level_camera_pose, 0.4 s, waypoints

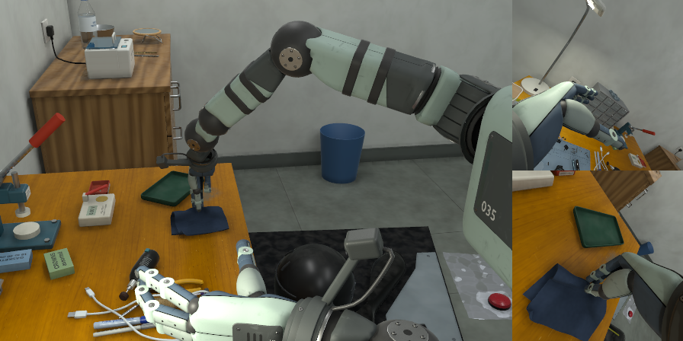R -130 595 1047, 2 98 -22, -14 22 97, 2, tips 12 28 106, 20 42 105, 6 43 106, -8 35 51. L -55 294 407, -45 -3 89, 89 -4 45, 81, tips 13 10 103, 18 -89 104, 3 -89 105, -11 -90 102. Camera 628, 0 44 90, 100 0 0
R468649512502598478486522597002t500500500i500500500m500500500r500500500 L486574352455497589589496545081t500500500i500500500m500500500r500500500

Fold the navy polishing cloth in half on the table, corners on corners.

R467651515502598478486522597000t501508498i500497499m500496499
